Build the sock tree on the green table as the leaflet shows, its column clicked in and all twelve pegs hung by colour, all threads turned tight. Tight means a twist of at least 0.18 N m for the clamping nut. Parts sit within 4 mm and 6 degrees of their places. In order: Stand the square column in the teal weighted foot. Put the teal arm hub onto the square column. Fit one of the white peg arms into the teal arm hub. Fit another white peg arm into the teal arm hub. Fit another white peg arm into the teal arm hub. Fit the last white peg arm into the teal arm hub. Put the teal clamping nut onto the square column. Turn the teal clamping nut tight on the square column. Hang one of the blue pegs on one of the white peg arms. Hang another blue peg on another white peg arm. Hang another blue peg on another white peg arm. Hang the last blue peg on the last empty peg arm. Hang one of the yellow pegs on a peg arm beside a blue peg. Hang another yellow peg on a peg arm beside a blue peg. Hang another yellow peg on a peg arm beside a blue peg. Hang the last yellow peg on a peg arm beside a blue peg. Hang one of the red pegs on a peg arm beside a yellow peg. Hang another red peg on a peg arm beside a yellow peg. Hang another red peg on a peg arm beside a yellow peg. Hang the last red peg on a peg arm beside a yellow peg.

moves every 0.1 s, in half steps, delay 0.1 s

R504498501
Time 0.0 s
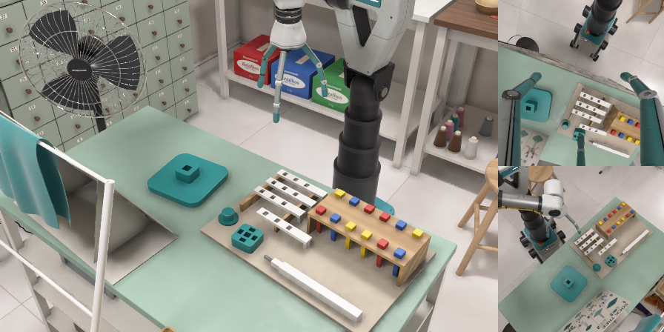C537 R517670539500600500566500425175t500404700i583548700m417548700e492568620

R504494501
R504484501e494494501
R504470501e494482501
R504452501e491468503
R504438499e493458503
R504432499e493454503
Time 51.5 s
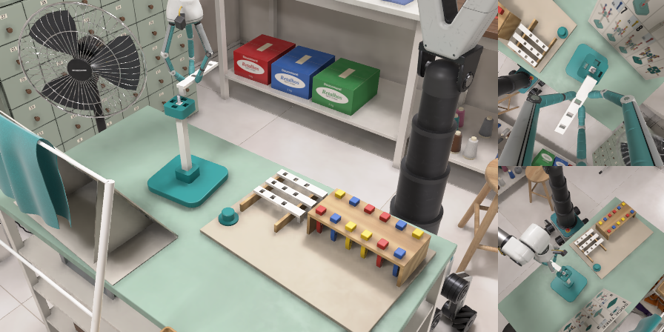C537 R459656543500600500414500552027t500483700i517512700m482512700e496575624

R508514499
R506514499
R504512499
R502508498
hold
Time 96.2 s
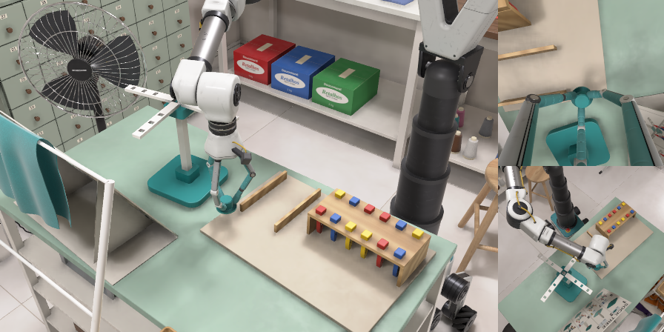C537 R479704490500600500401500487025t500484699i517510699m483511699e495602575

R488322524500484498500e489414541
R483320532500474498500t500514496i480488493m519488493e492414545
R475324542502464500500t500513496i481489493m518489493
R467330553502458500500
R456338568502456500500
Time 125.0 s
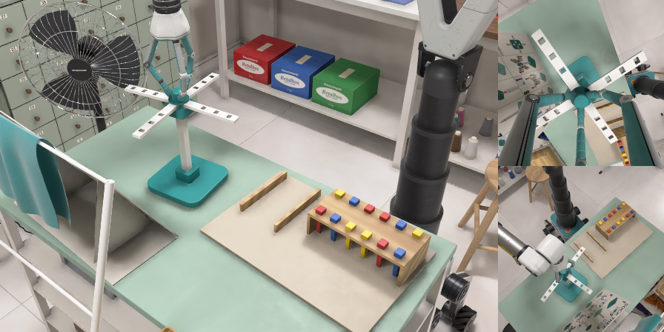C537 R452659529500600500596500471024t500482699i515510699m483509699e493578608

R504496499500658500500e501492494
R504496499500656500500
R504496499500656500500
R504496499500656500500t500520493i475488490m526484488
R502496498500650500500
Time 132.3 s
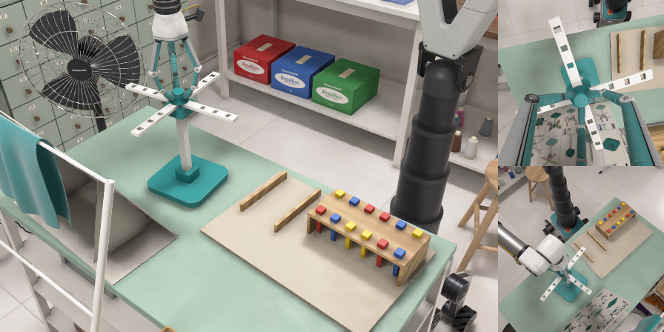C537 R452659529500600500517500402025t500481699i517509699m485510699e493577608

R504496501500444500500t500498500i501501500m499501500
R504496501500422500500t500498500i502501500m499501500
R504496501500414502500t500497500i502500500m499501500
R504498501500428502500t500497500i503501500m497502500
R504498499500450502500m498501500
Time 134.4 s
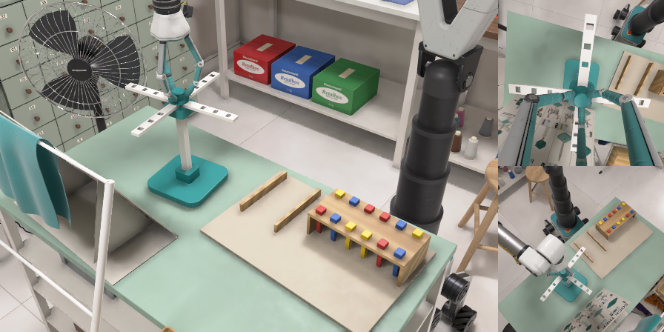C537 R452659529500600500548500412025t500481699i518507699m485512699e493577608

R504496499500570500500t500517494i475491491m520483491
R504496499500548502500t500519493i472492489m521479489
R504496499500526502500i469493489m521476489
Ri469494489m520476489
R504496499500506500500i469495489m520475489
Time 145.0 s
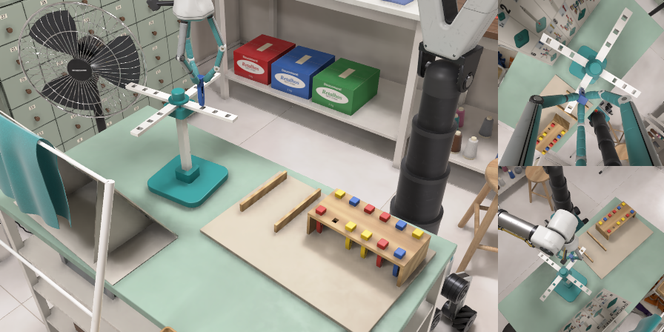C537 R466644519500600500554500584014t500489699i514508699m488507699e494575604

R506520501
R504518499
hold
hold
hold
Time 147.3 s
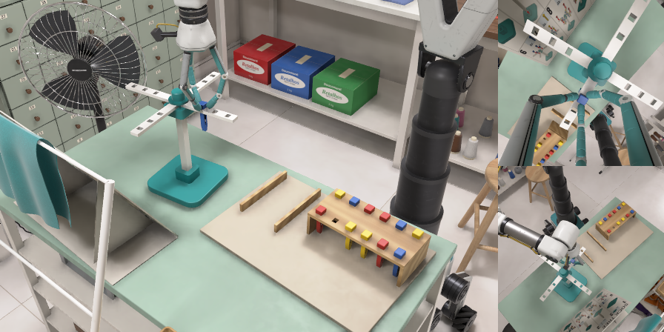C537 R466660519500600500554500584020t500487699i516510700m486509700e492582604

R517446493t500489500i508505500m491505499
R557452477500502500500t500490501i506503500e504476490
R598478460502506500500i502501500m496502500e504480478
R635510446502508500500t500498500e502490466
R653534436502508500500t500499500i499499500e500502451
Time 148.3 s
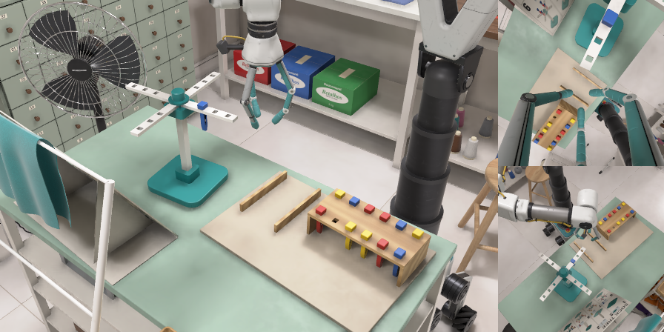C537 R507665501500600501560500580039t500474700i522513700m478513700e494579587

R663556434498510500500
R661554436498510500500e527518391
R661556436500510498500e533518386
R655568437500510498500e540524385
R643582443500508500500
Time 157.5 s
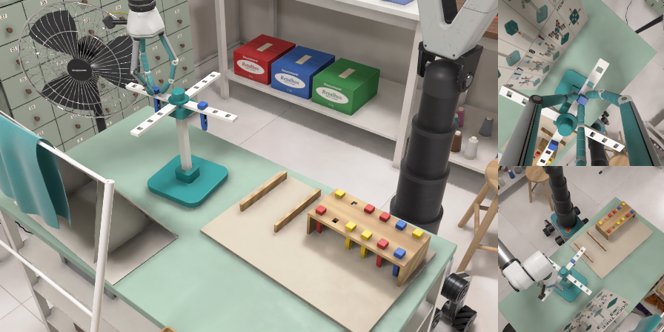C537 R437661538500600500554500584019t500487699i515509700m485509700e492585609

R504486499t500493500i505503500m496503500
R506460499t500489500i508505500m492505500
R513436494t500490500i506503500m493503500
R546420477
R587422456500502500500
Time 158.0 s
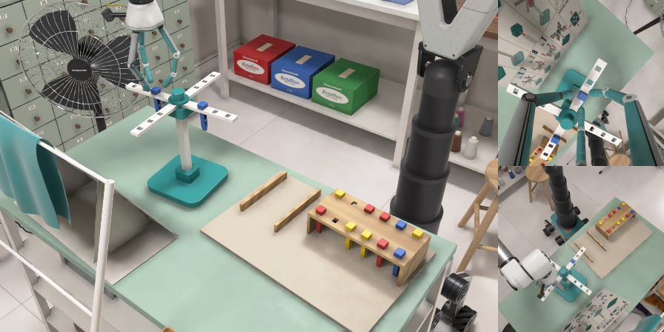C537 R438654537500600500554500584038t500475699i523513700m478513700e492582609

R625454434
R647490421500504500500
R660520415502506498500e499498480
R665536412500506498500e499500471
R667540413500506498500
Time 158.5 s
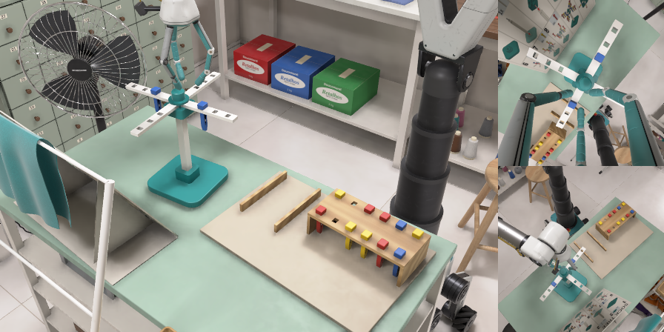C537 R464651522499600500556500583039t500475699i523513700m477513700e493579607

R667542413500506498500
R667542413500506498500
R667542411500506498500
R667542411498506500500e504506414
R667540413498508500500e510504404
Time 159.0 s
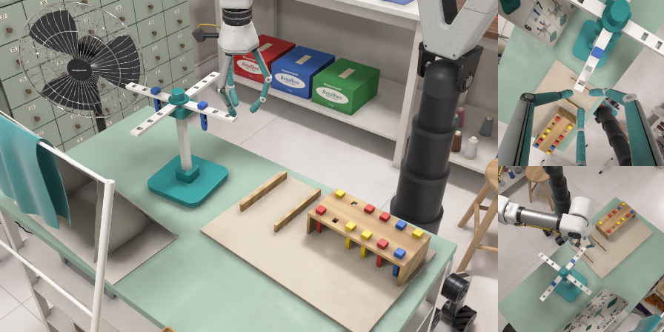C537 R495659505500600501560500580039t500475699i523513700m477513700e493579593

R667542413498508500500e516506395
R667542413e523506386
R667542413500506498500
R667542413500506498500
R667542413500508498500
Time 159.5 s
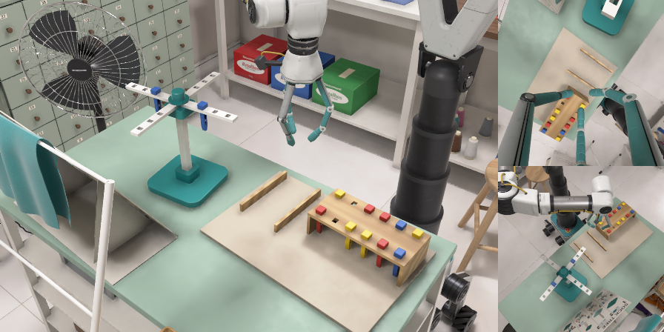C537 R526668488500600501563500578039t500475699i523513700m477513700e498580570

R667542413498506500500
R667542413498506500500
R665544412498506500500
R663552414498506500500
R654564418498506500500
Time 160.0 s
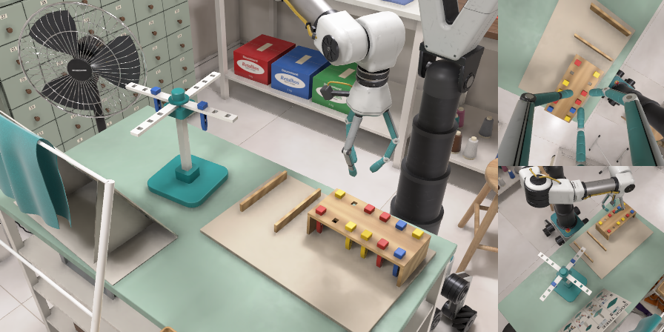C537 R558677471500600501566500575039t500475699i523513700m477513700e511585544

R624588436
R589604454498504500500
R551602474
R524584490e522548477
R511554498e508528487
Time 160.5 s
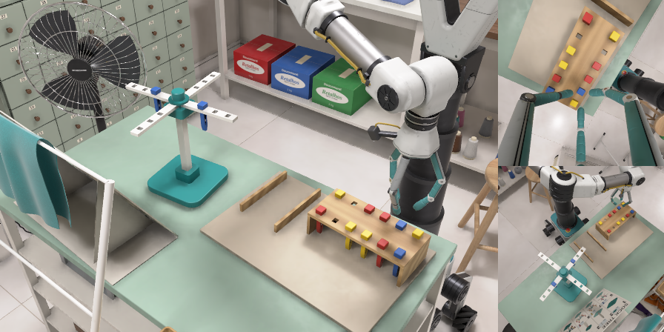C537 R574695462500600501568500573039t500475699i523513700m477513700e523596530

hold
hold
hold
hold
hold
hold
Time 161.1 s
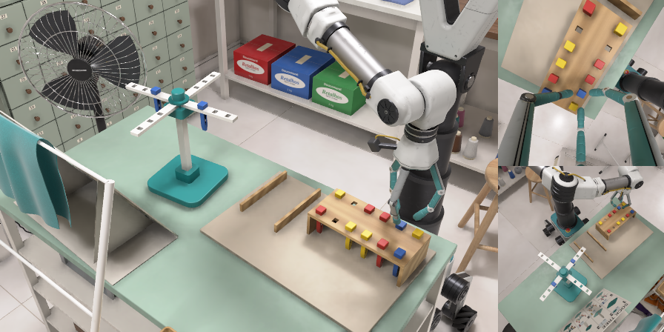C537 R575698462500600500568500573039t500475699i523513700m477513700e524597529

hold
R502498500
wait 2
R502524500t500504501i495498500m505497500
R502544498
R502550498t500504500i495498500m505497500
R502538498t500506500i495497500m505497500
Rt500506500i495497500m505497500
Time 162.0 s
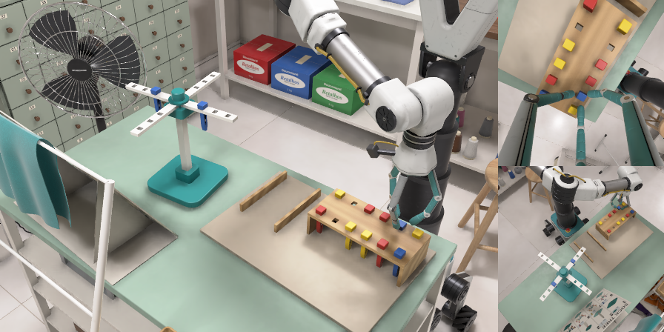C537 R575704462500600500568500573028t500479700i518510700m483510700e524601529

R504508501500498500500t500505500i495497500m505497500
Rt500506500i495497500m505497500
Rt500506500i499500500m501500500
Rt500502499
Rt500504498i492495497m508496497
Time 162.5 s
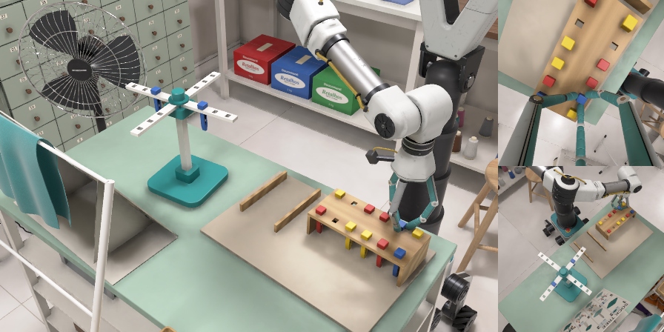C537 R575705462500600500568500574017t500487700i514508700m486507700e525602529

Rt500508496i485491494m515492494
R504494501t500512496i481489493m519490493
R502470500i482491493
R502438500
R502400500
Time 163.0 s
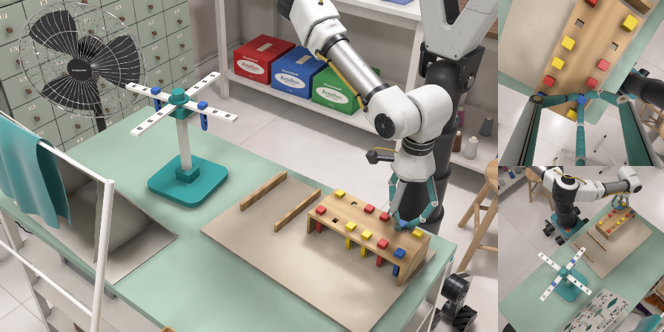C537 R575704462500600500568500574014t500488699i513507699m488506700e524600529

R500372502
R489358506500504500500
R469360515502510500500
R428384530502520500500
R387412546502530500500
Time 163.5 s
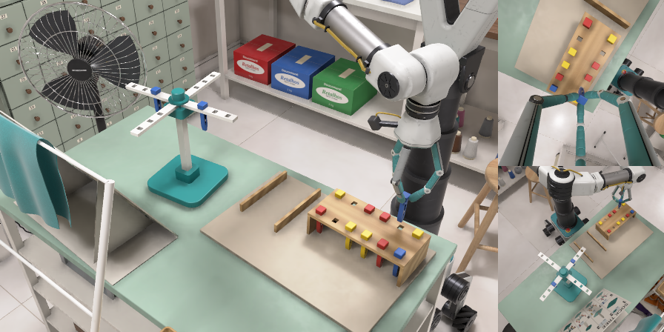C537 R572680463500600500570500572014t500489699i513507699m487506700e519586534

R357434557500538500500
R341444564500544500500
R339448566500548500500i482492493m518492493e430468614
R339450566502550500500
R339452566502552500500
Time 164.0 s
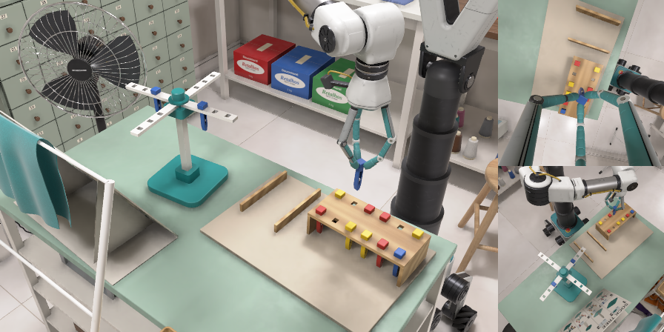C537 R544668474500600499586500551014t500489699i513507699m487506700e505579555

R339452566502554500500
R339452566502556500500
R339450566502556502500
R339450566502556502500
R339450564500558502500t500510497i481492493m519493493
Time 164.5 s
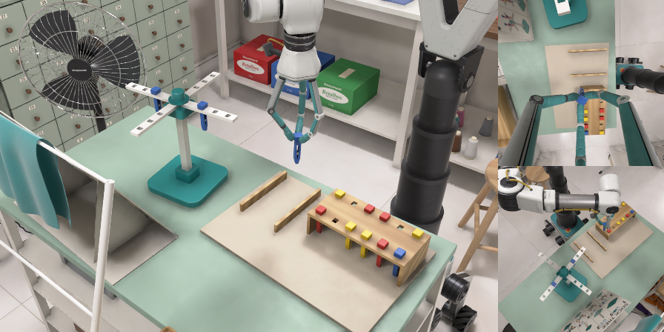C537 R512659486500600500599500517014t500489699i513507699m487506700e497576575

R339452566500558500500
R337452566500556500500e489490563
R337452566502554500500
R337450566502552502500
R339450564502550502500i482493493
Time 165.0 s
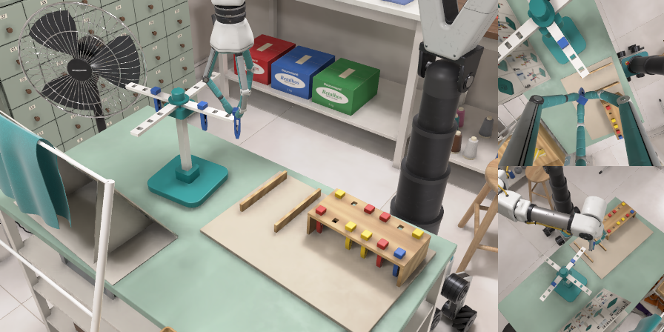C537 R480650499501600500598499480014t500489699i513507700m488507700e495574588

R339450566500548502500
R343454565500544502500
R356460561500540502500
R391484546500530502500
R430506529
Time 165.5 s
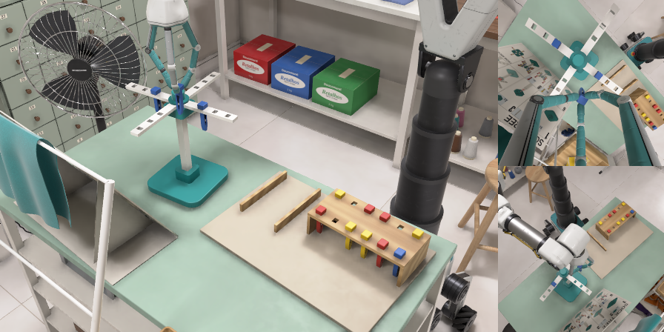C537 R449642511501600500587499451014t500489699i513508700m488507700e495574588

R465516514502508502500
R487514508502504502500
R497506504
hold
R504498501500500502500
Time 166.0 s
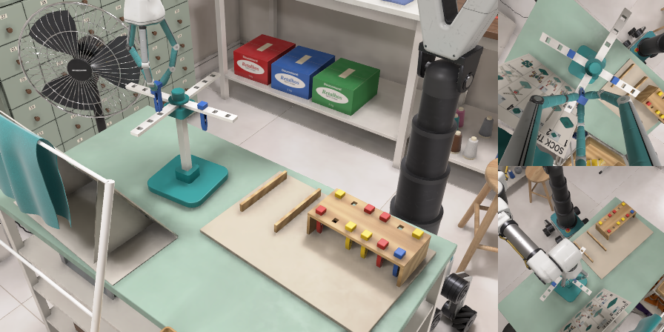C537 R442644514501600500584500446014t500489699i513508700m488507700e494576587

Rt500509497i481493493m519494493
hold
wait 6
R506500499
R506504499
R506512499
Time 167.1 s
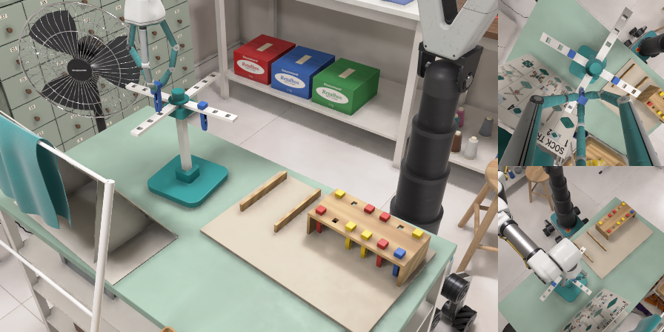C537 R442644514500600500584500446014t500489699i513508700m488507700e494576587

R504518499
R504516501
hold
R504502501
Rt500508498i480494493
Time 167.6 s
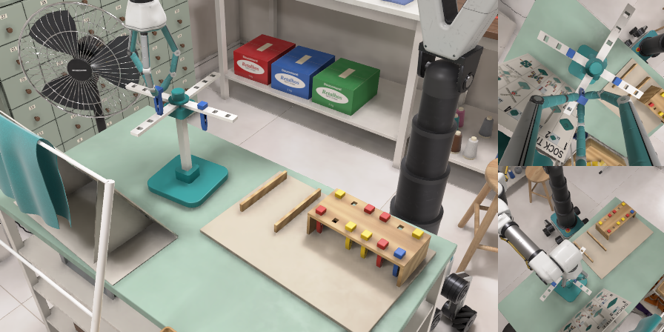C537 R442647514500600500584500446014t500489699i513508700m488507700e494577588

hold
hold
R504522501
R502548500
R502572502
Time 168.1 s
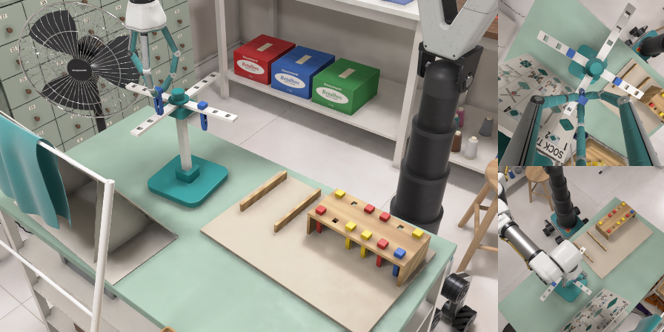C537 R442649514500600500584500446014t500489699i513508700m487507700e494578588

R502580502
R502562500
hold
hold
Rt500507497i481493493m520494493
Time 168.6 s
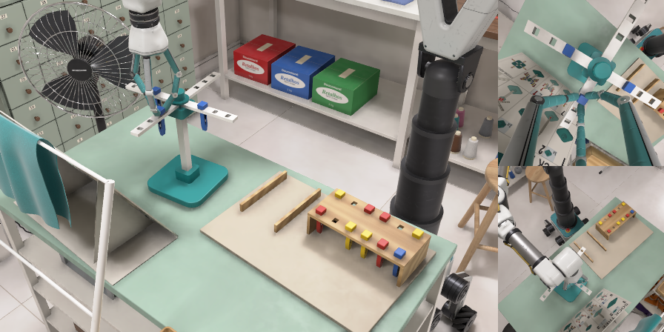C537 R442661514500600500584500446014t500489699i513508700m487507700e493583588

hold
hold
R504496501t500504499i490496497m510497497
Rt500500501i499500500m500499500
R504494501t500499500i501501500m499500500
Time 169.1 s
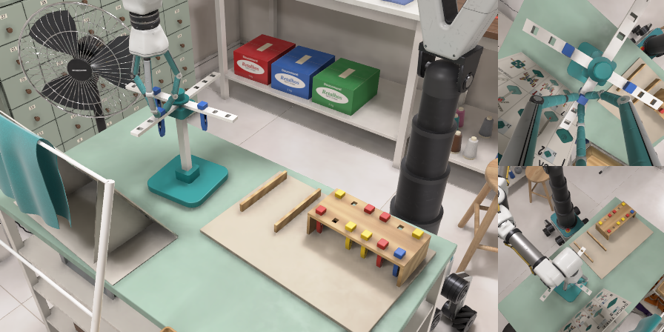C537 R442661514500600500584500446015t500489699i513508700m487507700e493584588

Rt500499500i501501500m499501500
R504492501t500498500i501501500m499501500
R506486499t500497500i502501500m498502500
R509464497t500490500i507504499m494504499
R520444491500496500500t500488500i508504499m492505499
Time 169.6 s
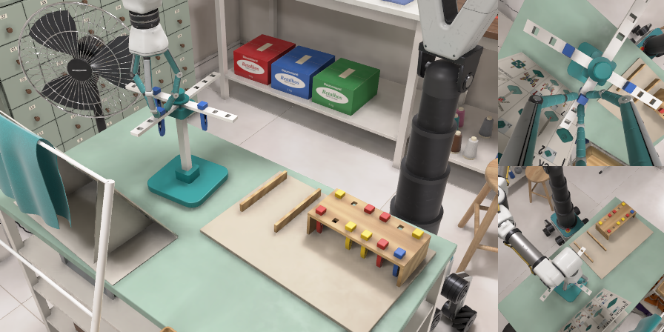C537 R442660514500600500584500446022t500485699i516510700m484509700e493583588

R556450471500488500500i505503500m494503500e505472495
R596472447500476500500e505476493
R632506427500466500500
R650528418500460500500i500499500
R657542413500456500500
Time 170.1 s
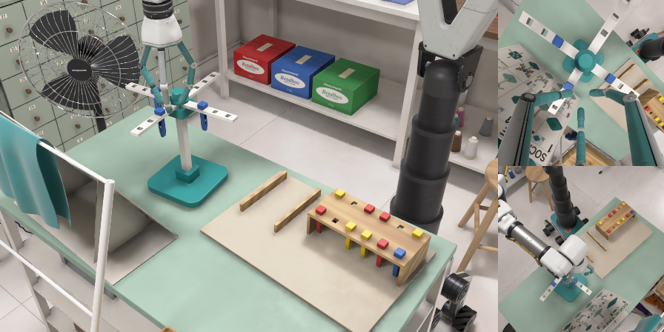C537 R455655506500600500590500457039t500474699i522514700m477513700e494578587

R658546415500454500500
R659546413500452500500
R659546413500450498500
R659548411500448498500
R659550413500446498500e522520417
